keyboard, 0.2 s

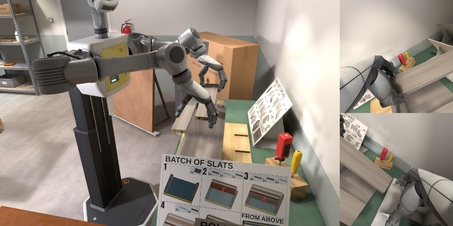R 74 400 749, -16 98 8, 95 17 -24, 103, tips 9 -9 133, 24 109 136, 6 112 136, -11 113 131. L 172 387 997, -4 98 -17, -96 0 27, 53, tips 13 -14 134, 26 -84 136, 6 -84 135, -11 -84 131. Base. Camera 1509, -1 45 89, 100 3 0

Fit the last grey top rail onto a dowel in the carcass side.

R> d10 r9 w21 i2 e1 l2 x12 thumb 1 2 0 index 0 -7 0 middle 0 -7 0 ring 0 -7 0 L> a1 w1 x15
